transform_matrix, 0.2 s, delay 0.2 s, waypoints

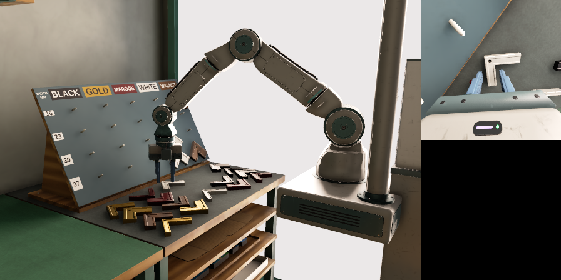R 603 188 37, 0 0 -100, -69 -72 0, 38. Camera -277 1203 449, 55 -81 -20, -82 -57 1
matrix: 0.725 -0.689 0.000 0.603 -0.689 -0.725 0.003 0.188 -0.002 -0.002 -1.000 0.037; gripper: 0.038

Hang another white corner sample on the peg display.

matrix: 0.726 -0.688 0.003 0.604 -0.688 -0.726 0.001 0.188 0.001 -0.003 -1.000 0.015
